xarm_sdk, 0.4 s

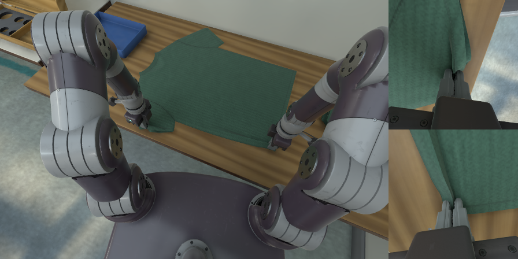R 332 -250 15, 0 0 -100, 97 -26 0, 7. L 354 264 15, 1 0 -100, -97 26 -1, 6. Base. Head 8 62. Camera 4 9 687, 46 7 -88, 14 -99 0
right.set_servo_cartesian([331.8, -249.6, 14.6, 180.0, 0.1, 75.1])
right.set_gripper_position(59)
left.set_servo_cartesian([353.8, 263.8, 14.6, -179.4, 0.3, -105.1])
left.set_gripper_position(53)
base.move(0.0, 0.0, 0.0)
head.move(8.1, 62.0)

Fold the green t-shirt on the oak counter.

right.set_servo_cartesian([331.3, -249.1, 12.0, 180.2, 0.1, 75.0])
right.set_gripper_position(67)
left.set_servo_cartesian([353.3, 263.7, 11.0, -179.5, 0.3, -105.1])
left.set_gripper_position(65)
